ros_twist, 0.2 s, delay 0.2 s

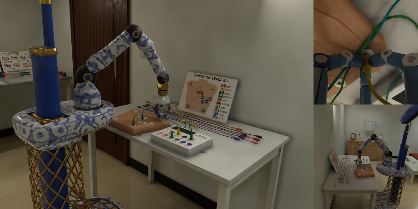R 484 -165 61, 1 -1 -100, 12 -99 1, 7, tips 0 -10 132, 11 7 132, -10 5 132. Base. Camera -713 -1258 614, 69 66 -28, 70 -72 3

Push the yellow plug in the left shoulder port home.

twist: {linear: {x: 0.001, y: -0.004, z: -0.013}, angular: {x: 0.00, y: 0.00, z: 0.00}}
gripper: {position: 0.006}
thumb: {thumb_x: 0.000, thumb_y: 0.006, thumb_z: -0.001}
index: {index_x: -0.005, index_y: -0.004, index_z: -0.005}
middle: {middle_x: 0.005, middle_y: 0.000, middle_z: -0.005}
cmd_vel: {linear: {x: 0.000, y: 0.000}, angular: {z: 0.00}}
